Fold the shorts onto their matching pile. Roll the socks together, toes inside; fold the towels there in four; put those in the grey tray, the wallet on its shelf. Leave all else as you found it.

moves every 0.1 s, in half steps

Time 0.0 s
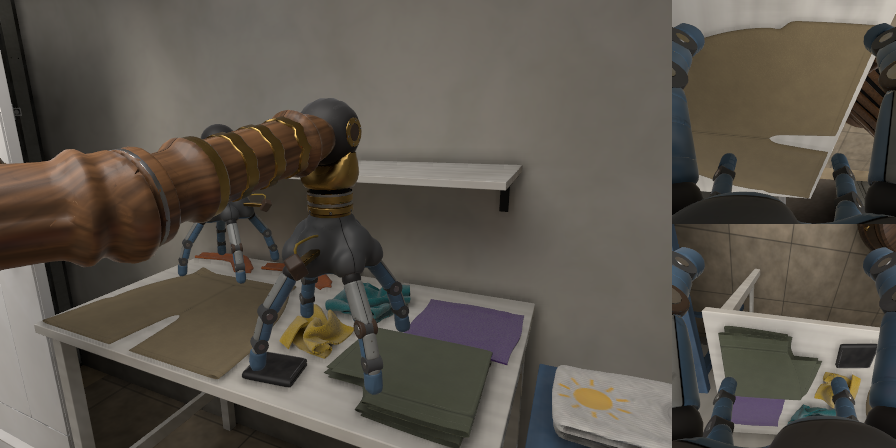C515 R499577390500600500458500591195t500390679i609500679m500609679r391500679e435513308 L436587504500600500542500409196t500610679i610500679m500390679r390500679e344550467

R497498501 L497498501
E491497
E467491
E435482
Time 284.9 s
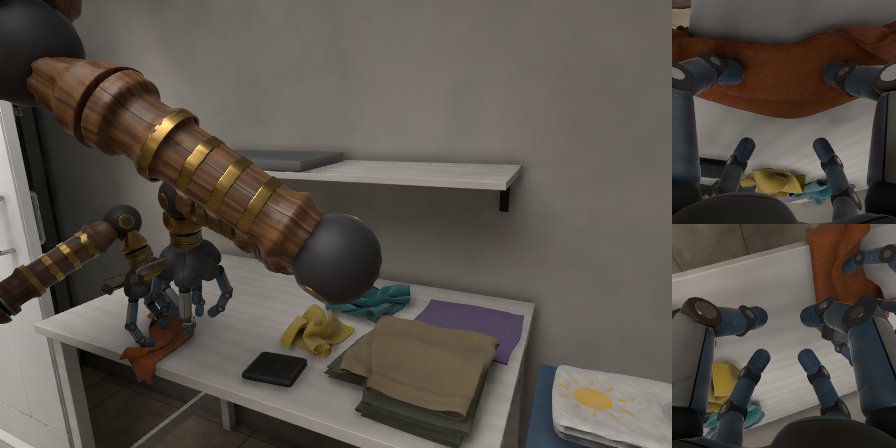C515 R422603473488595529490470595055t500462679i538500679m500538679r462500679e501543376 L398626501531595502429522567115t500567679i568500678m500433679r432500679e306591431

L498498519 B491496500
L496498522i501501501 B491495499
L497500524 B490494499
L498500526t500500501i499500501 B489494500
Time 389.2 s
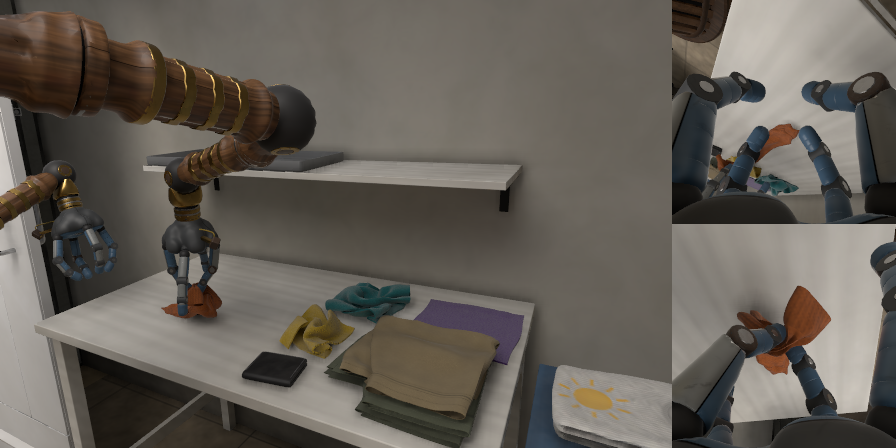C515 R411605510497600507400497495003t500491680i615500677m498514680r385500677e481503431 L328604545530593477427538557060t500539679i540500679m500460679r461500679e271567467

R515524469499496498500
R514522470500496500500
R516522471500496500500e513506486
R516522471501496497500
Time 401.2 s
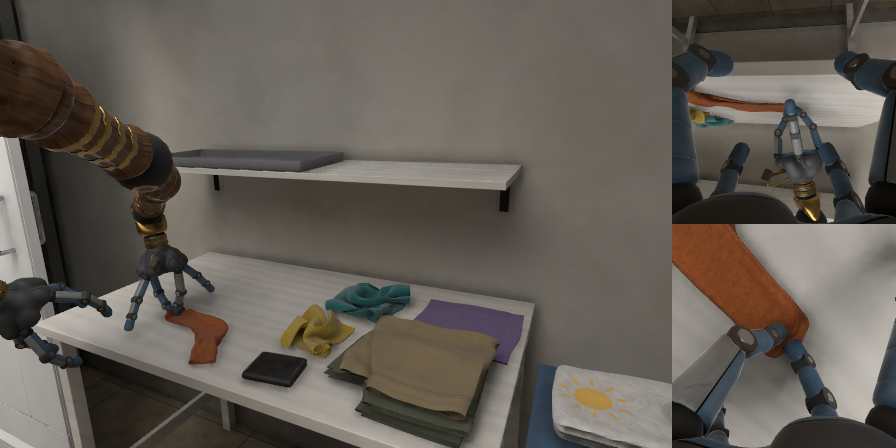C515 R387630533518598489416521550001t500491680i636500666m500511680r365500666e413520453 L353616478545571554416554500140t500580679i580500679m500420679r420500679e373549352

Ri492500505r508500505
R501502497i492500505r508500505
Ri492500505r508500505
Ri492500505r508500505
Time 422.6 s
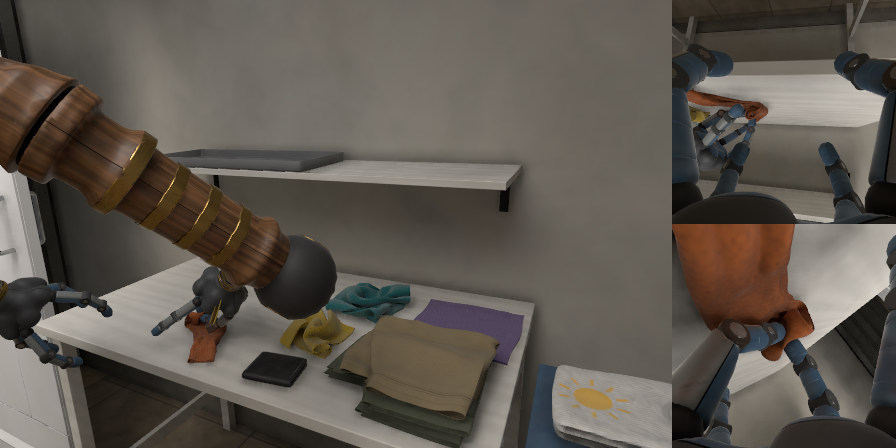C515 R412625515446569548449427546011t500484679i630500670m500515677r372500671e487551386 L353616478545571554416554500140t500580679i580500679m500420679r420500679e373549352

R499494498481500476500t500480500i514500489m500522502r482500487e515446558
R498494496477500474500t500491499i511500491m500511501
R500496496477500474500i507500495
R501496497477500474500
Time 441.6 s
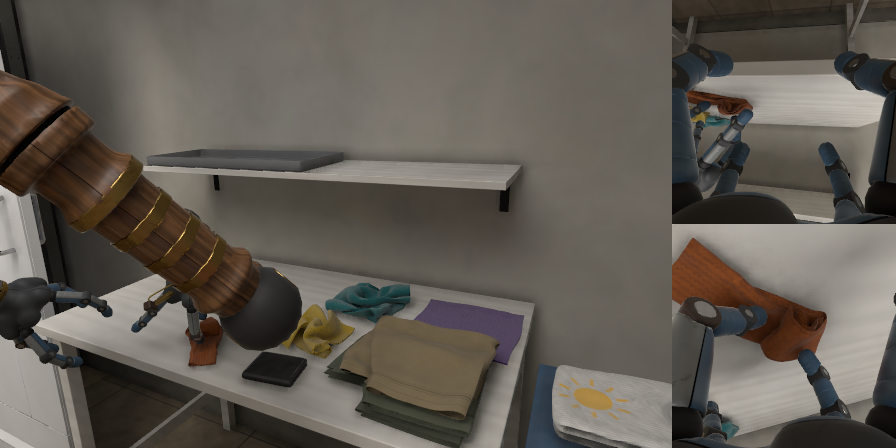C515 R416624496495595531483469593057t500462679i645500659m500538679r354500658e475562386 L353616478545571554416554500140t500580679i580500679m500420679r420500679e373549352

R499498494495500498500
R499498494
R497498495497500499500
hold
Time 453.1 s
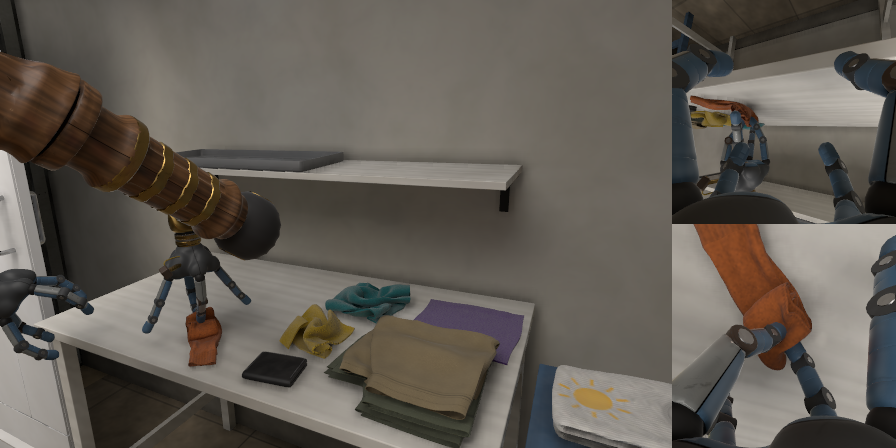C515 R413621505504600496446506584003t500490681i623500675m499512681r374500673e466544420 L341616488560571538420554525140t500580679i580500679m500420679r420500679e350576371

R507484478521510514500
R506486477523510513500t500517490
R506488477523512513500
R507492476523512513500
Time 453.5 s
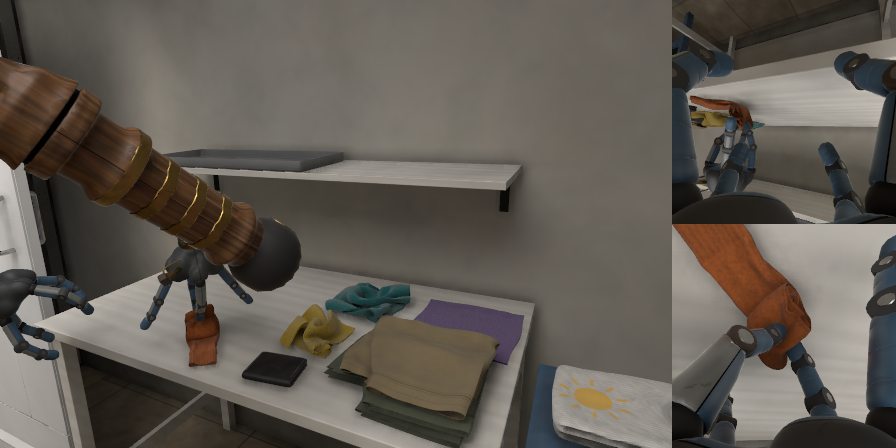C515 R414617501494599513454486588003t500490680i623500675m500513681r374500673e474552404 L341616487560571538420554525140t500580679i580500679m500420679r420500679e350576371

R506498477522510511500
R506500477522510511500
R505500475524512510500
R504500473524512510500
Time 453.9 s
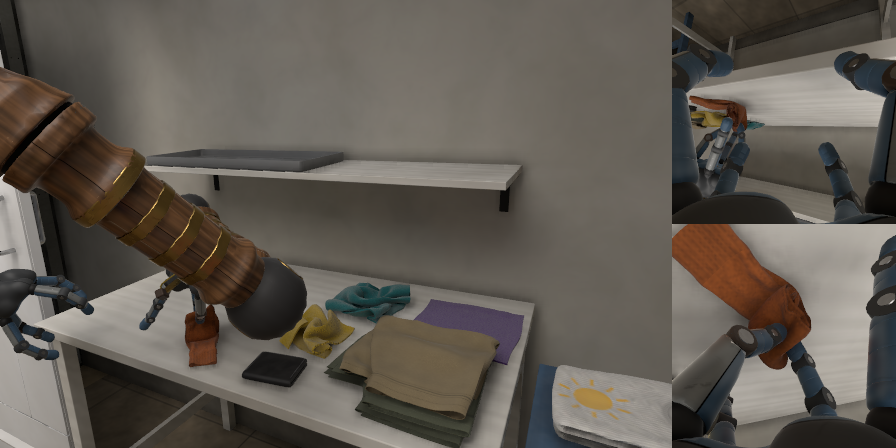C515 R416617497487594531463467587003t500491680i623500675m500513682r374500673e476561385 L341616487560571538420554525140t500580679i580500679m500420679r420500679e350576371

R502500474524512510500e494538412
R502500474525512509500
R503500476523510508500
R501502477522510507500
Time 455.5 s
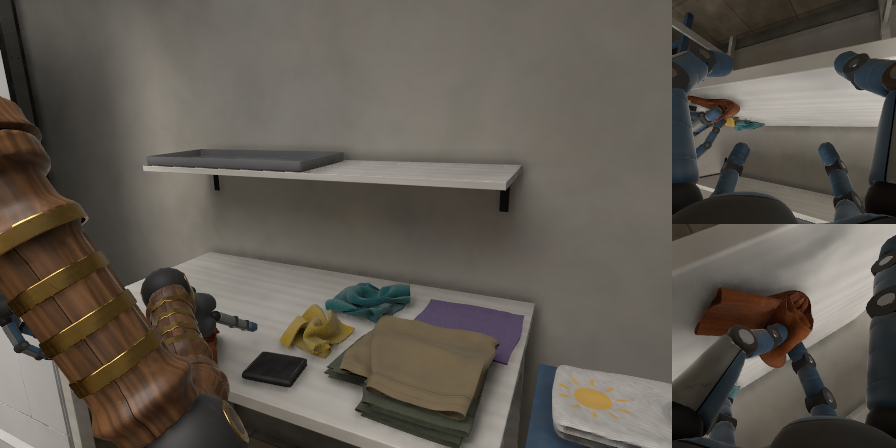C515 R418622483489567573491426567002t500492680i623500675m500514682r374500673e465576335 L341616487560571538420554525140t500580679i580500679m500420679r420500679e350576371

hold
hold
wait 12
R499498498502500499500
R498500496
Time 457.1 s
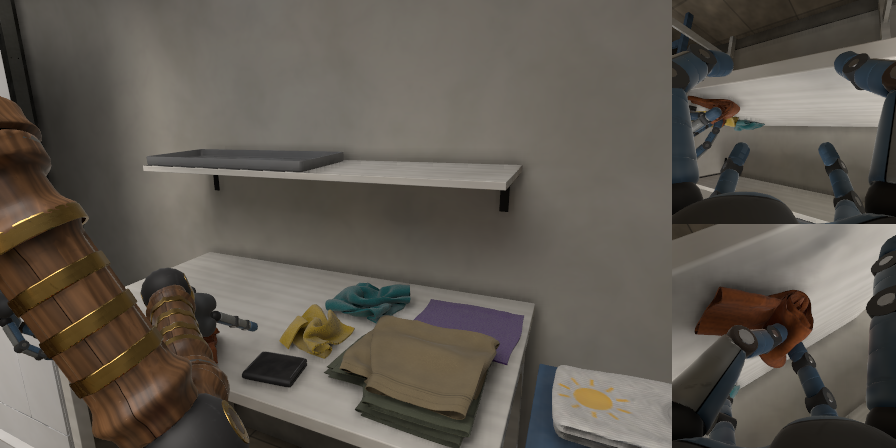C515 R418622483490567574490426566002t500492680i623500675m500514682r374500673e466576335 L341616487560571538420554525140t500580679i580500679m500420679r420500679e350576371

R498502492502502499500
R499504489
R499504489503502501500
R500504491
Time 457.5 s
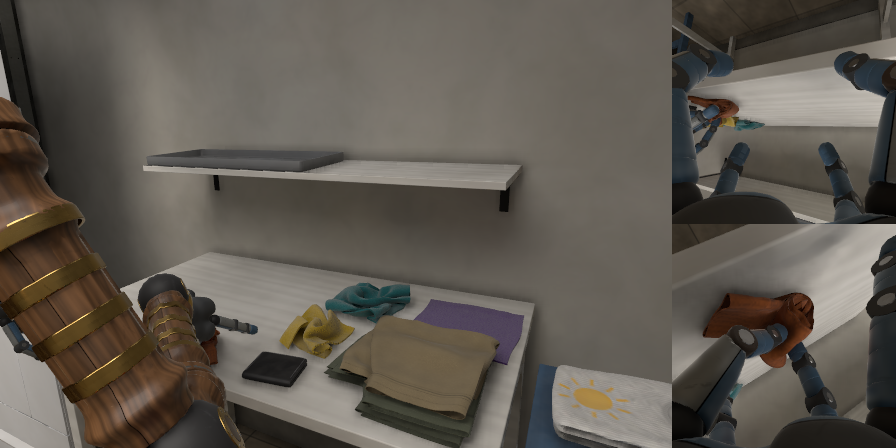C515 R419623481491566575491425565002t500492680i623500675m500514682r374500673e465576333 L341616487560571538420554525140t500580679i580500679m500420679r420500679e350576371

R500504491
R500504491502502499500
R500506491
R500506491
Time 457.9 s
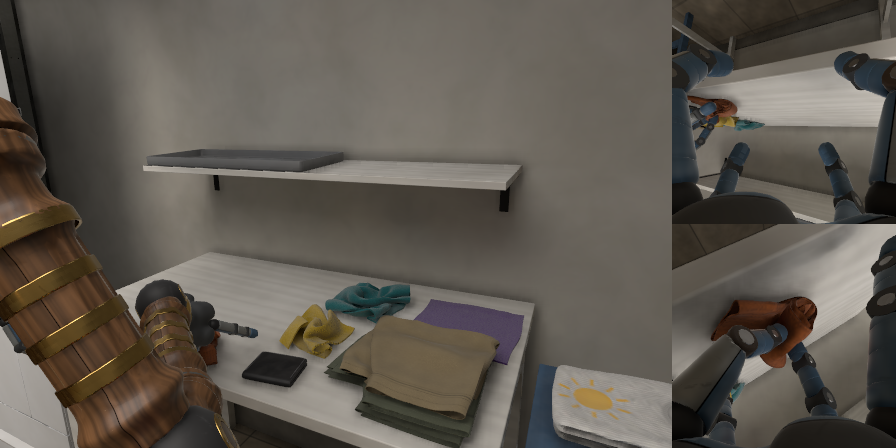C515 R419624479491565576492424564002t500492680i623500675m500514682r374500673e465575330 L341616487560571538420554525140t500580679i580500679m500420679r420500679e350576371

R500506491501502502500
R499506494
R498502496
R498500496
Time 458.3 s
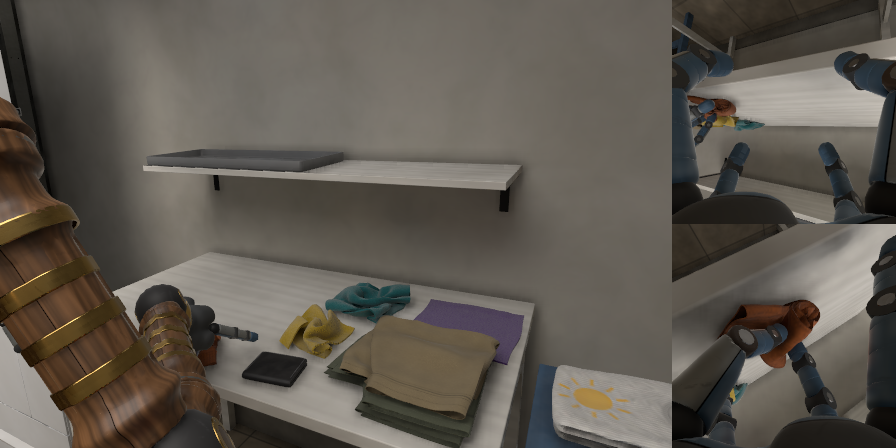C515 R419625478491565576493424564002t500492680i623500675m500514682r374500673e464575329 L341616487560571538420554525140t500580679i580500679m500420679r420500679e350576371

hold
R497498499502500499500
hold
hold
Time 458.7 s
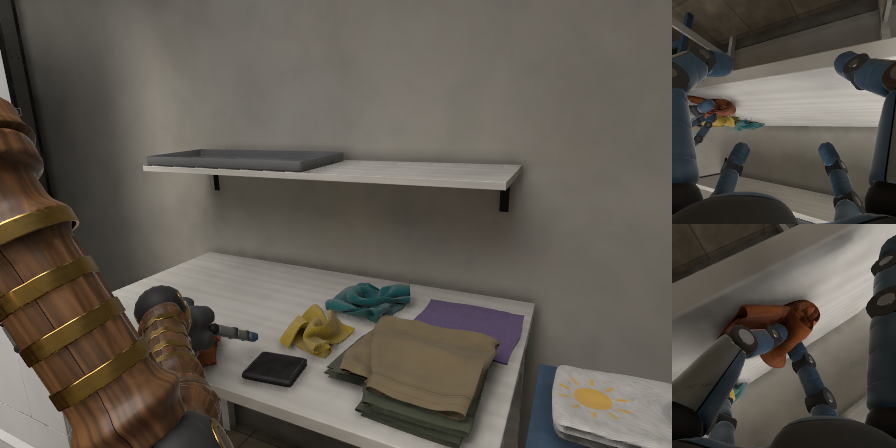C515 R419625478492564576493423564002t500492680i623500675m500514682r374500673e464575328 L341616487560571538420554525140t500580679i580500679m500420679r420500679e350576371

R497500504t500515491i509500494r496500497
R498498505497500499500t500505495m500486490r495500496
R496496502491500500500t500487498i516500489m500506495r486500490
R496494497486500499500t500477500i521500484m500521497r487500490
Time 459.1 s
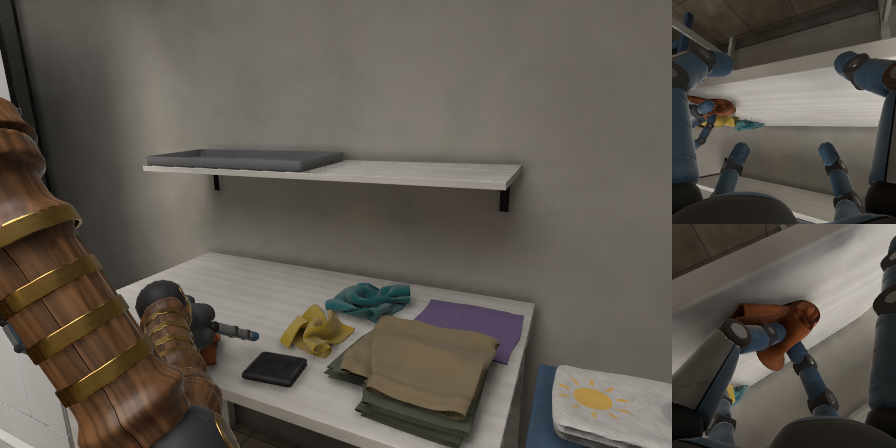C515 R419625479492567573493426567010t500485678i632500669m500514678r368500669e465575331 L341616487560571538420554525140t500580679i580500679m500420679r420500679e350576371

R498494496476502497500t500477500m500524499r481500485
R498494496469500496500t500483500i509500492r489500491e490514553
R496494497466500496500t500493500i503500497m500508501r493500494 L497500499
R498496496466500496500m500502501
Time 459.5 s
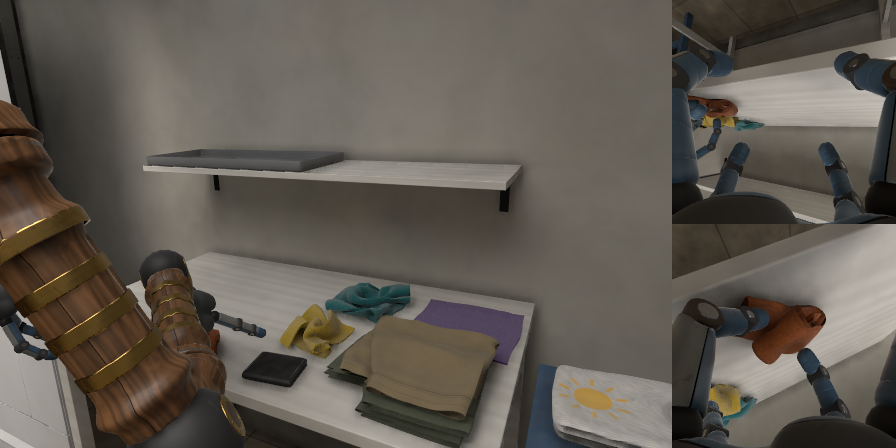C515 R419624478494581559491441580052t500464678i645500659m500536678r355500658e463578341 L341616487560571538420554525140t500580679i580500679m500420679r420500679e350576371

R497498495466500496500
R497498495468500495500
R497498495476500497500
R497498495484502500500
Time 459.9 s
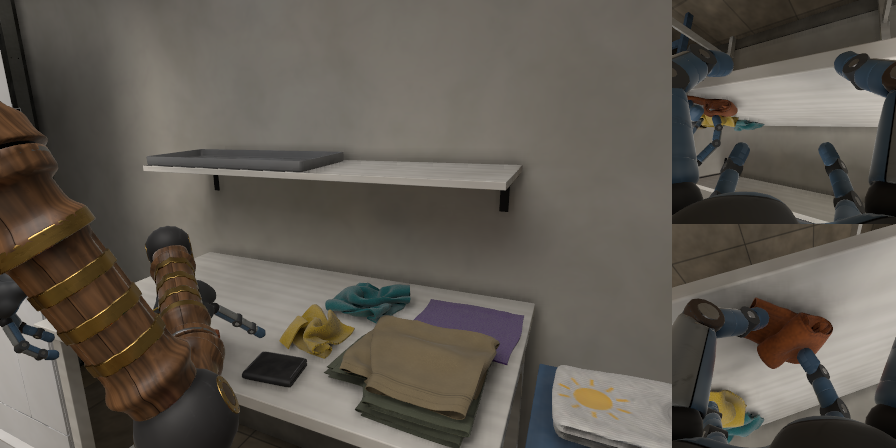C515 R419625476495592538490462592053t500464679i646500658m500536679r354500658e459580353 L341616488560571538420554525140t500580679i580500679m500420679r420500679e350576371

R499498494490502498500
R499498494492500498500
R499498494492500498500
R499498494493500499500
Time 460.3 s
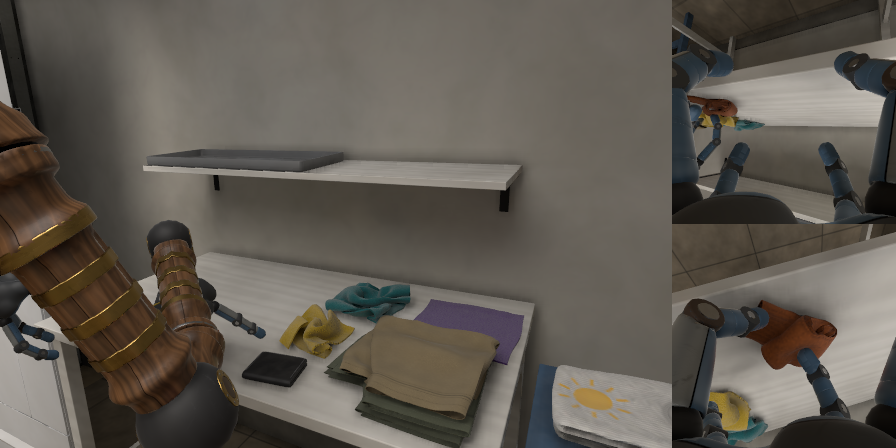C515 R419624474496595532490468594053t500464679i646500658m500536679r354500658e458580357 L341616487560571538420554525140t500580679i580500679m500420679r420500679e350576371

R499498494493500499500
R499498494495500498500
hold
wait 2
R499498498
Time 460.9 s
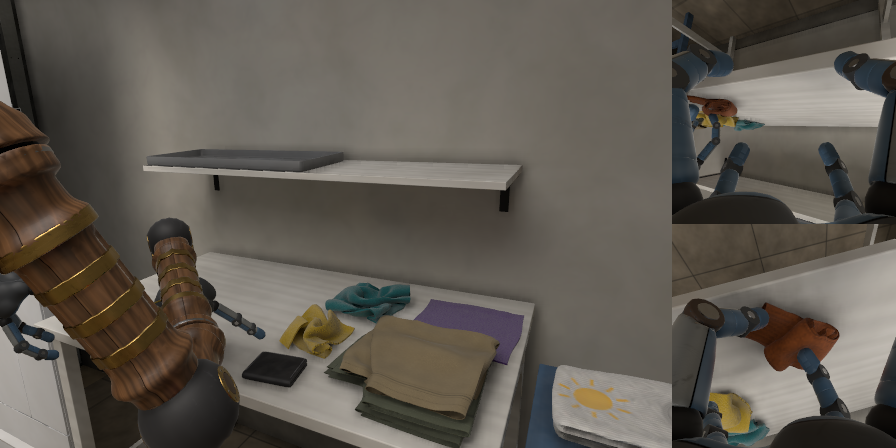C515 R420624473497596529490471595053t500464679i646500658m500536679r354500658e458580358 L341616487560571538420554525140t500580679i580500679m500420679r420500679e350576371

hold
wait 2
R497492499493500499500
R498486501486498499500
R499484503483496498500
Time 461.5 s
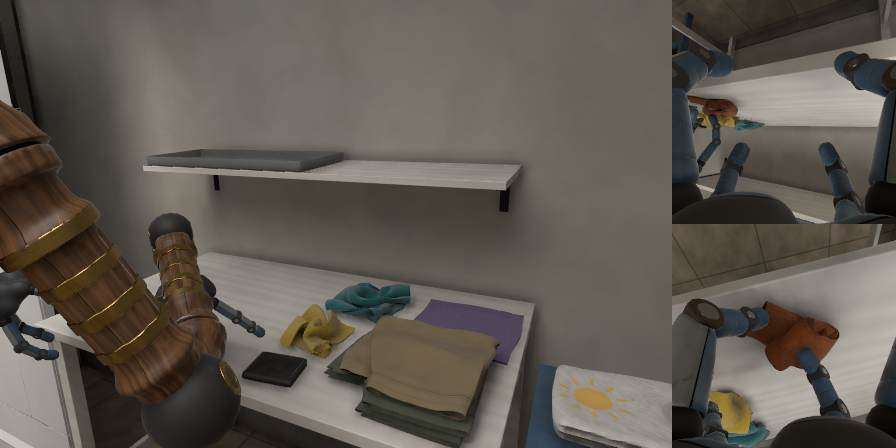C515 R419623473497597524489476596052t500464679i646500658m500536679r354500658e458580363 L341616487560571538420554525140t500580679i580500679m500420679r420500679e350576371

R498482505483496498500
R498482505483496498500
R498484505482496496500
R497484506480494497500
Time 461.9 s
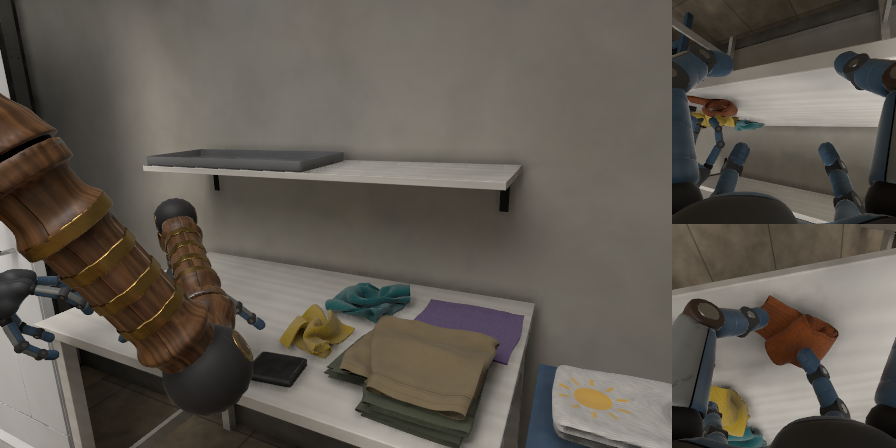C515 R420620474499599510485490598052t500464679i646500658m500536679r354500658e460576375 L341616487560571538420554525140t500580679i580500679m500420679r420500679e350576371

R497482511480494497500
R494482519480492497500e520460576
R491482525480490497500e530444586
R491482530482490496500e530434590
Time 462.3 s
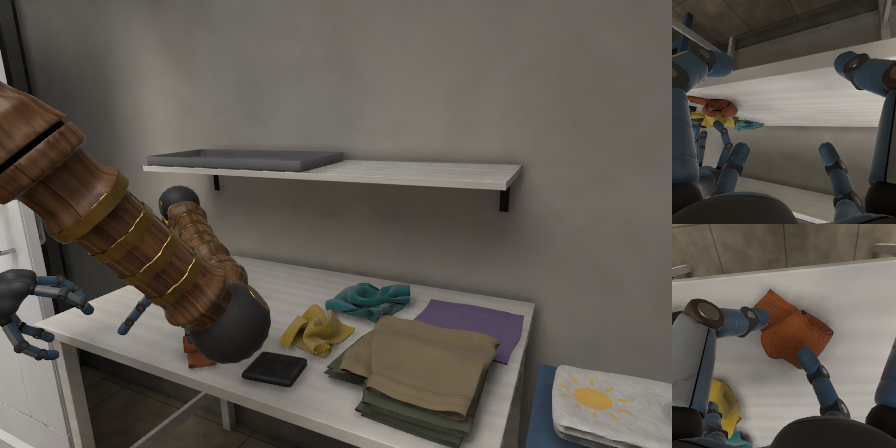C515 R419616478501600495479505598052t500464679i646500658m500536679r354500657e464567391 L341616487560571538420554525140t500580679i580500679m500420679r420500679e350576371

R489484531482492496500e521434586
R490488528485494497500e510444574
R493492524487494498500e502456560
R493494522490494498500e499462548
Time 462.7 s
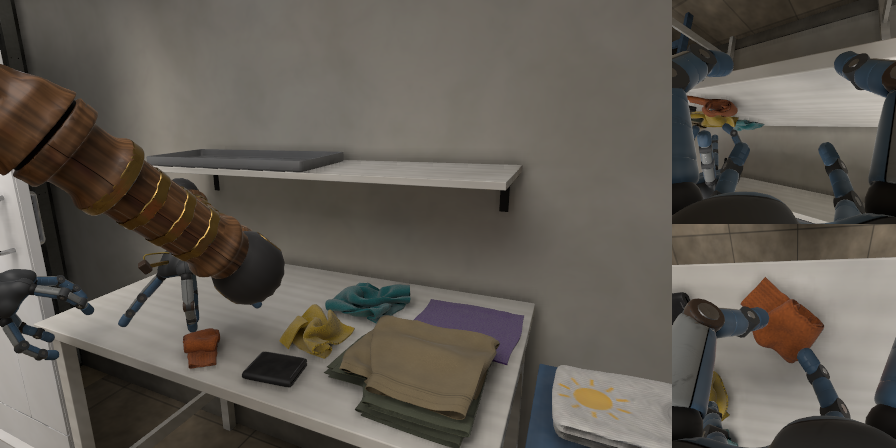C515 R417614484505598482474518595052t500464679i646500658m500536679r354500657e467555408 L341616488560571538420554525140t500580679i580500679m500420679r420500679e350576371

R495496521492494498500e496464543
R496498518495496498500e496468539
R495498516495496498500e498470535
R497500515495496498500e496472531
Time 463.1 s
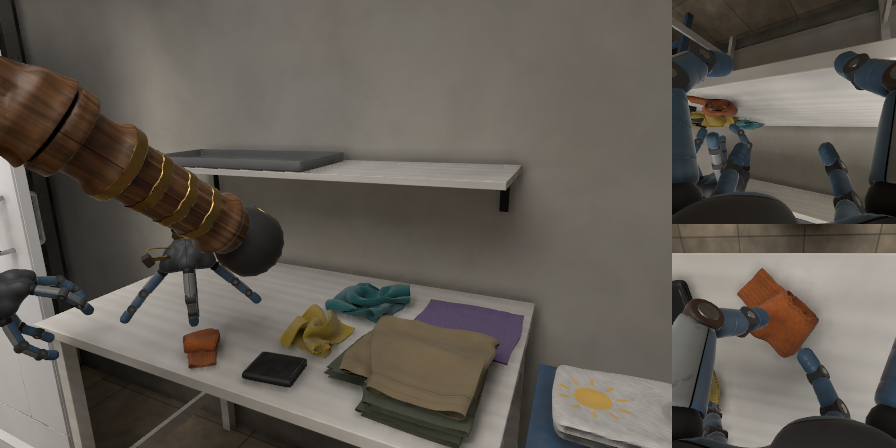C515 R416613488507597477471525592052t500464679i646500658m500536679r354500657e466547417 L341616487560571538420554525140t500580679i580500679m500420679r420500679e350576371

R499502514e497476524
R498500508e500486513
hold
hold
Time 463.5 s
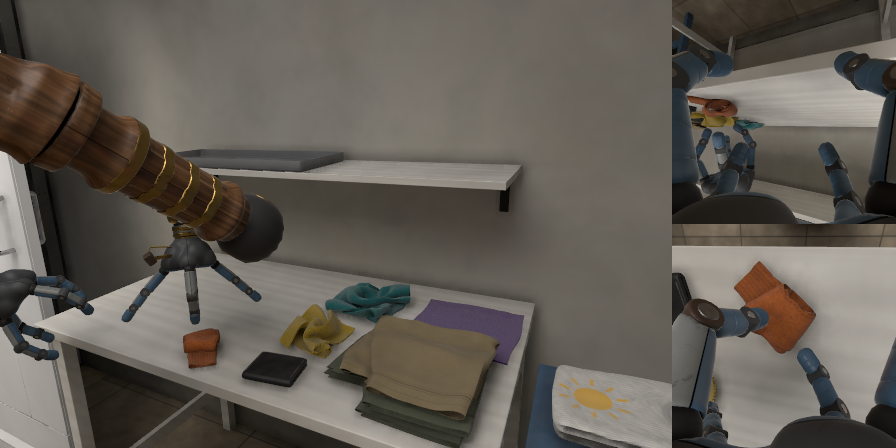C515 R416614491508597475470526592052t500464679i646500658m500536679r354500657e466544420 L341616487560571538420554525140t500580679i580500679m500420679r420500679e350576371

hold
hold
R499500498
hold
R501502497
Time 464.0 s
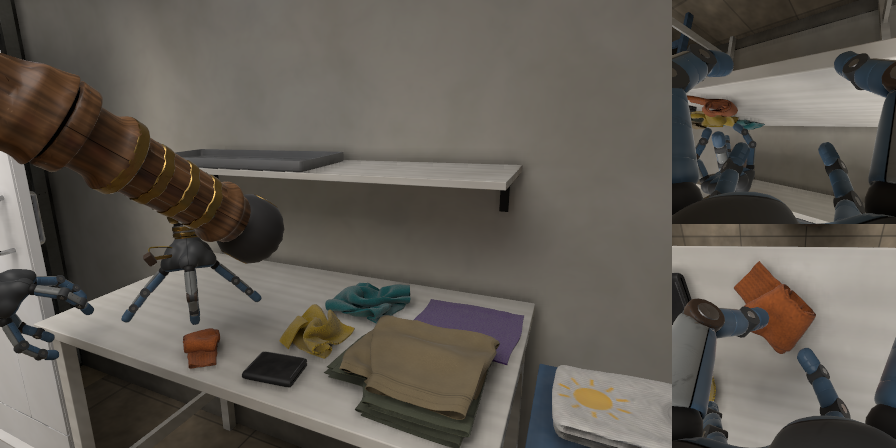C515 R416614490508597476470526592052t500464679i646500658m500536679r354500657e466544420 L341616487560571538420554525140t500580679i580500679m500420679r420500679e350576371

hold
hold
hold
R500502504500496500500t500501499m500498499e498488513
R501508511497492499500t500505498i498500502m500493497r502500502e495478521
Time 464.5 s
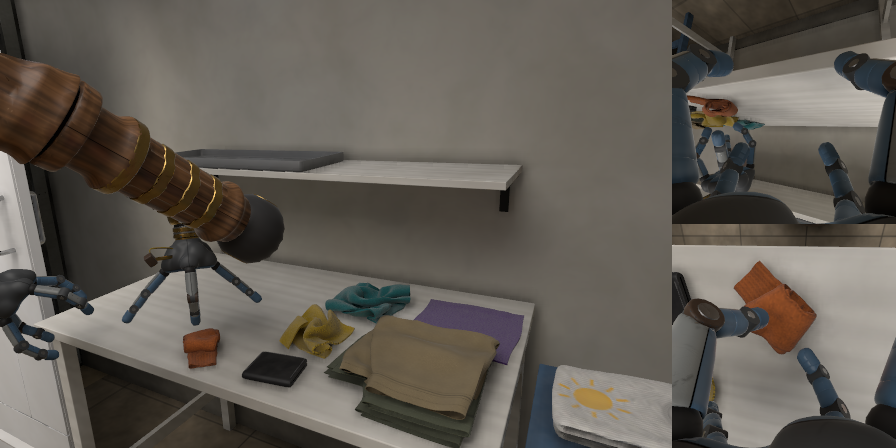C515 R416615491508597475469526592052t500464679i646500658m500536679r354500657e466543420 L341616487560571538420554525140t500580679i580500679m500420679r420500679e350576371

R499512512497492499500t500502500i501500500m500497500r501500500e494476523
R498514510499494498500t500501500i499500500m500497499e495482521
R498514505500494500500t500505498i497500503m500492497r503500502e494490514
R499512503498496501500t500501500i500500499m500499500r497500497
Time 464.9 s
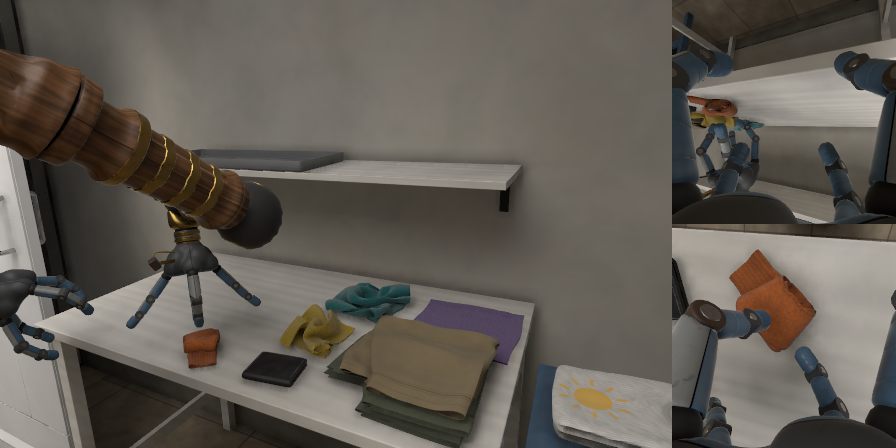C515 R416618493510596474464528589043t500468678i642500661m500530677r360500663e465540424 L341616488560571538420554525140t500580679i580500679m500420679r420500679e350576371

R497516499499496498500t500504499i501500499m500495498r497500497
R497518499499496498500t500497502i505500496m500505503r493500494
R497518499i503500497
R497518499500498500500i505500496
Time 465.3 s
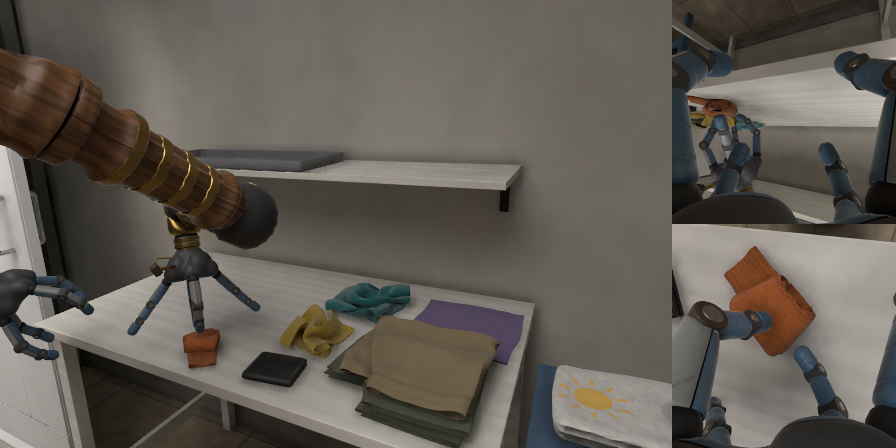C515 R416622494511596473463529588043t500468678i643500660m500531678r358500661e463540425 L341616487560571538420554525140t500580679i580500679m500420679r420500679e350576371

R499518498497498499500r495500496
R499516498
R499516498r499500498
R499516498
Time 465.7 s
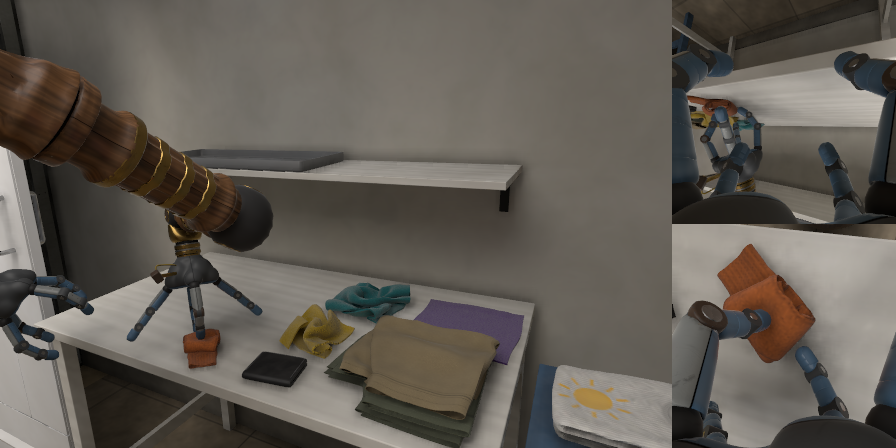C515 R416626493512595472462531587046t500467679i646500658m500533679r354500658e461542426 L341616488560571538420554525140t500580679i580500679m500420679r420500679e350576371

R499508498500500500500
R499502498
Rr500500501
hold
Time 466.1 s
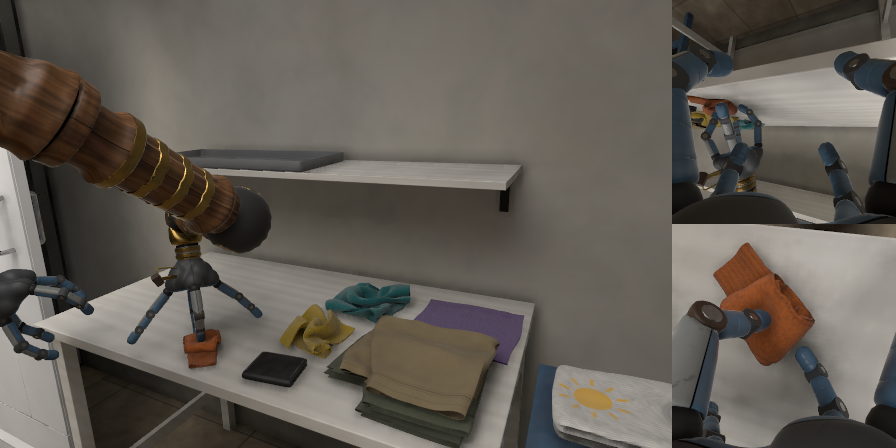C515 R416628494512595471462531587046t500467679i646500658m500533679r355500657e460542426 L341616487560571538420554525140t500580679i580500679m500420679r420500679e350576371

Rr500500501
hold
hold
R499496498r499500499
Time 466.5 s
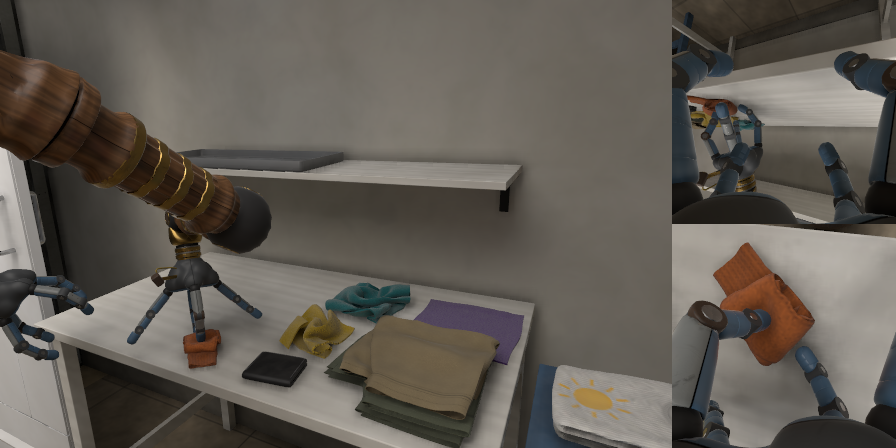C515 R416628494512595472462531587046t500467679i646500658m500533679r355500659e460542426 L341616487560571538420554525140t500580679i580500679m500420679r420500679e350576371

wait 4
R499500498
hold
R501500497
R501500497
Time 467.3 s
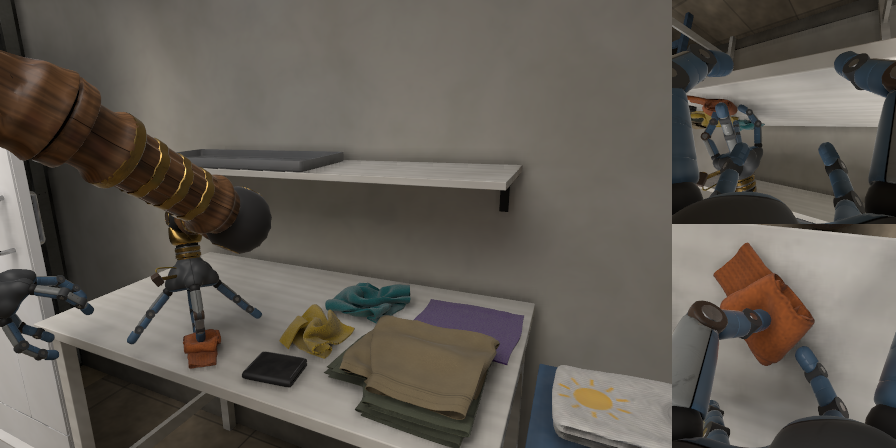C515 R416627493512595472462531587046t500467679i646500658m500533679r355500659e460542426 L341616487560571538420554525140t500580679i580500679m500420679r420500679e350576371

hold
R499500498
hold
R499500498
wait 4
R499500498
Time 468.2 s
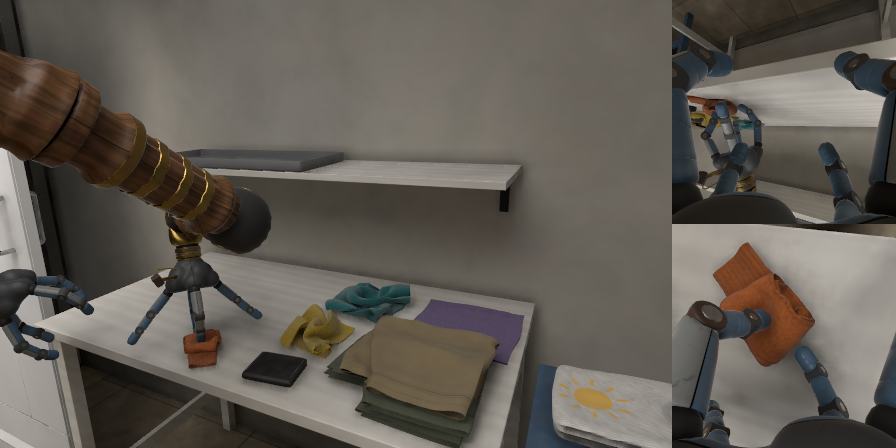C515 R416628493512595472462531587046t500467679i646500658m500533679r355500659e460542426 L341616487560571538420554525140t500580679i580500679m500420679r420500679e350576371

R501502497
hold
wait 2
R498500496
hold
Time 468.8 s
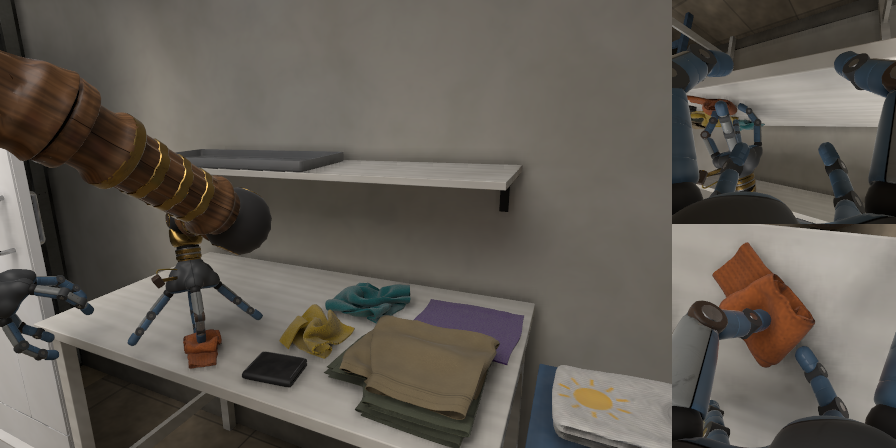C515 R416628493512595472462531587046t500467679i646500658m500533679r355500659e460542425 L341616487560571538420554525140t500580679i580500679m500420679r420500679e350576371

hold
hold
Rt500505500m500495500
R501500497499500498500
Rt500505500m500495500
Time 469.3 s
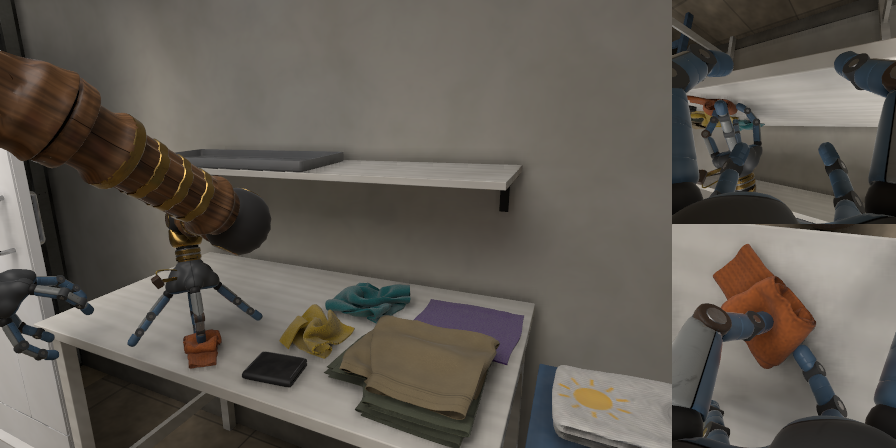C515 R416629493513595471462532587038t500471679i646500658m500529679r355500659e460542425 L341616487560571538420554525140t500580679i580500679m500420679r420500679e350576371

R501500497499502498500t500505500m500494500
R499500498496502497500t500505500m500495500
R499500498495500498500t500505500m500494500
R499500498495500498500t500506500m500494500
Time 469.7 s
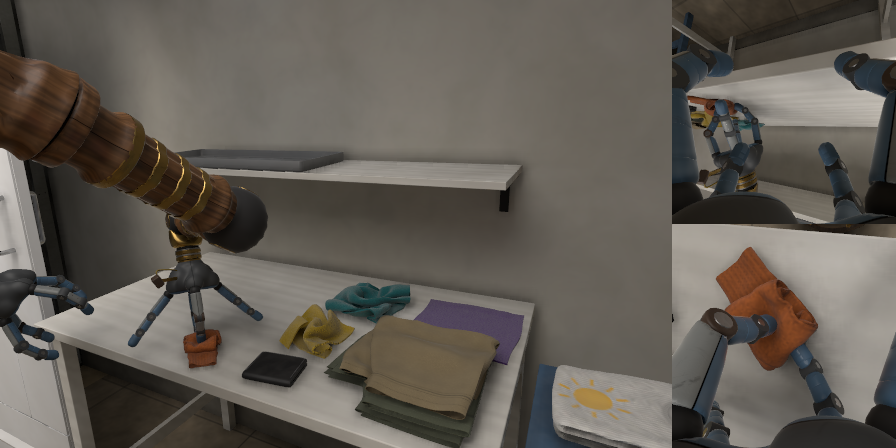C515 R416629493513594469463534586028t500476679i646500658m500524679r355500659e459542427 L341616487560571538420554525140t500580679i580500679m500420679r420500679e350576371

R499502498495500498500t500506500m500494500
R499500498494500497500t500506499m500494499
R499500498493500495500t500507499m500494499
R497500499493500495500t500507499m500494499
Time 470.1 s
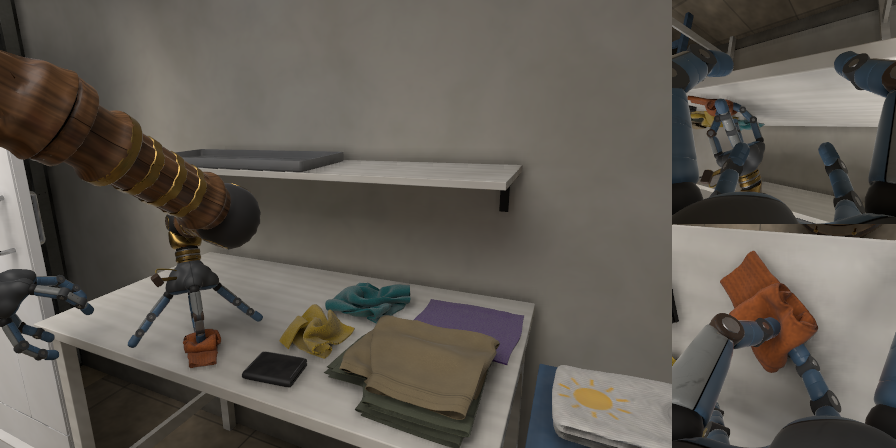C515 R416629492516591463464540584016t500481680i646500658m500518680r355500659e455541430 L341616487560571538420554525140t500580679i580500679m500420679r420500679e350576371

R499500498491500496500t500504499m500494499
R499500498492500498500t500501499m500493499
R499502498495500498500t500504498m500497498
R499500498t500509496i498500502m500491495r500500499
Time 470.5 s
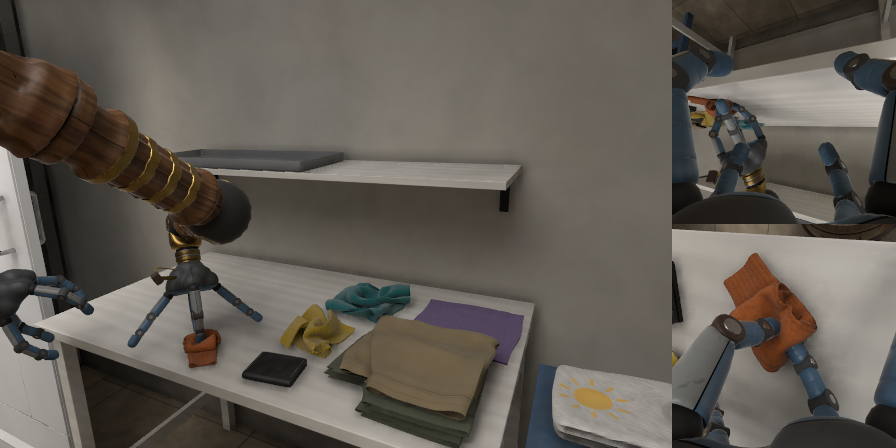C515 R416629493518589458465545582014t500481680i646500658m500515680r355500659e451540433 L341616488560571538420554525140t500580679i580500679m500420679r420500679e350576371

R501500497499500498500t500515493i494500505m500485491r504500503
Rt500516491i493500506m500480488r507500506
Ri492500506r507500506
Rt500514492i492500506r506500504
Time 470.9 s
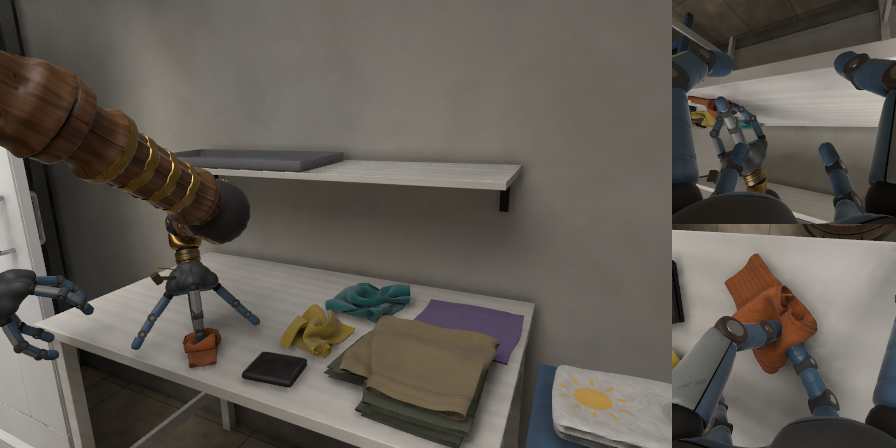C515 R416629492518589458465546582009t500485679i639500663m500514679r364500666e450540433 L341616487560571538420554525140t500580679i580500679m500420679r420500679e350576371

Ri492500506r505500504
Ri492500505r505500503
Ri492500505r506500504
Ri492500505
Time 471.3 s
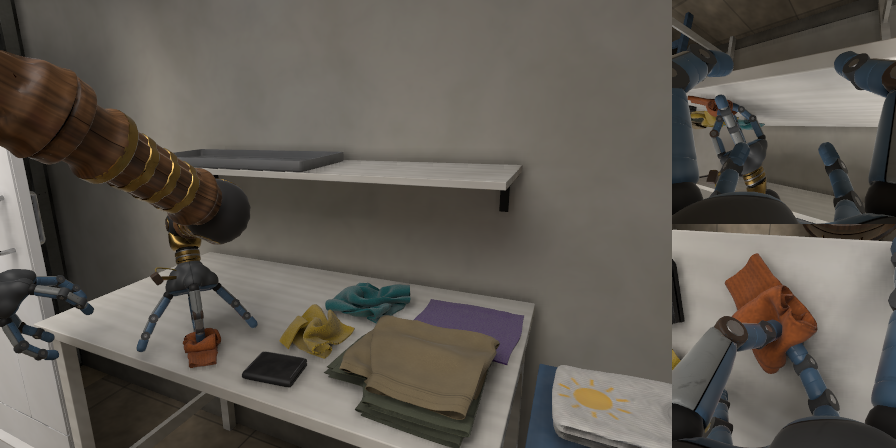C515 R416629492518589458465546582009t500485679i628500671m500514679r372500672e451540433 L341616487560571538420554525140t500580679i580500679m500420679r420500679e350576371

Ri492500505r504500503
Ri493500504r502500501
Rr500500499
Rr497500498
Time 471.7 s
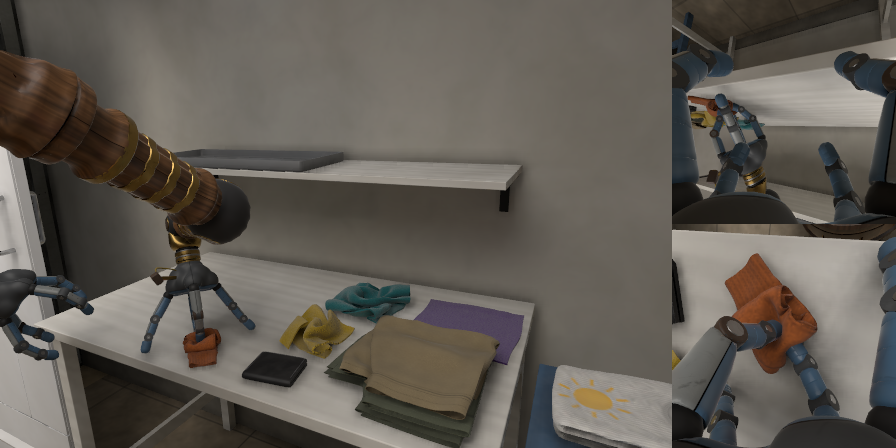C515 R416629492518589458465546582009t500485679i620500675m500514679r378500675e451540433 L341616487560571538420554525140t500580679i580500679m500420679r420500679e350576371

Ri498500501
hold
R499496498503500501500
R498490501509500504500i499500500
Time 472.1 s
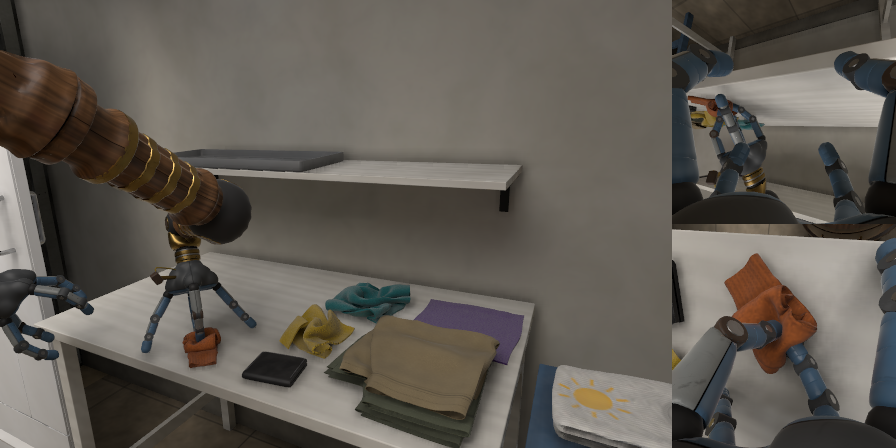C515 R416629493518590459465544583009t500485679i619500676m500514679r373500672e451540433 L341616488560571538420554525140t500580679i580500679m500420679r420500679e350576371

R497486504515500508500i499500500
R497482504518500508500i499500500
R500480504520500508500i497500501
R498482505520502508500
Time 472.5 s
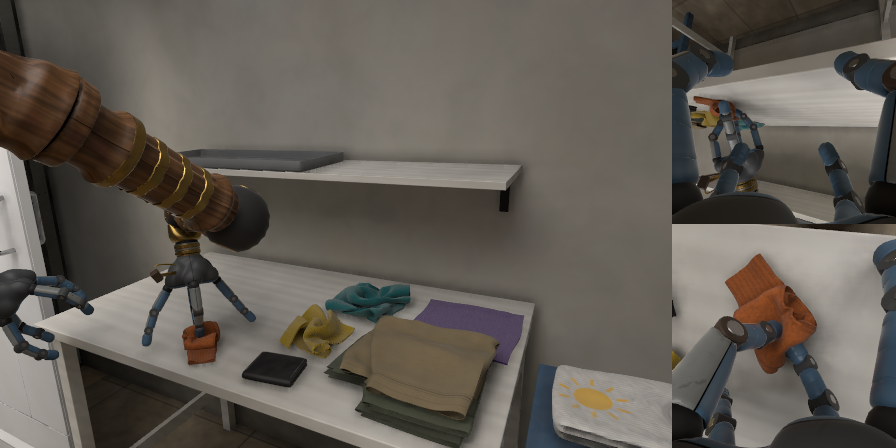C515 R416626494513595471463532587009t500485679i617500676m500514679r373500672e459541427 L341616487560571538420554525140t500580679i580500679m500420679r420500679e350576371

R497482504519502510500
R497482504521502509500
R499480503524502510500
R499478503526502511500m500482489
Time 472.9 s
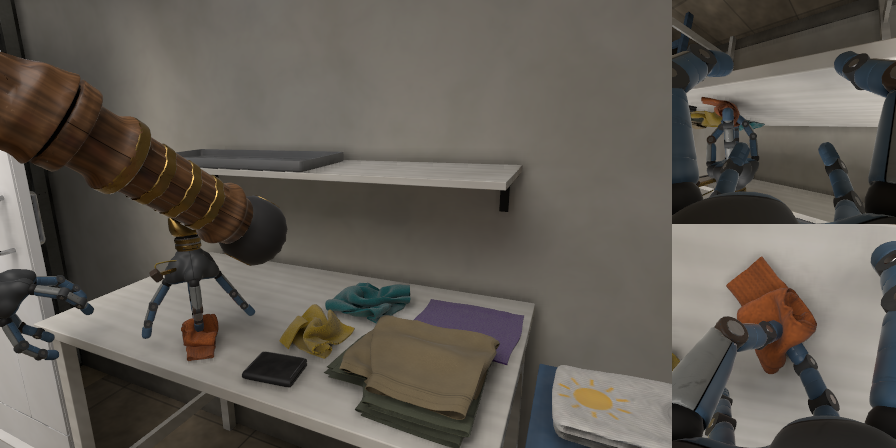C515 R415621496505599489463512592009t500486679i616500677m500514679r373500672e467545418 L341616488560571538420554525140t500580679i580500679m500420679r420500679e350576371

R499478503526502511500e537514451
R498480501526502511500e534516448
R498482501529504512500e530524441
R499488498529504512500
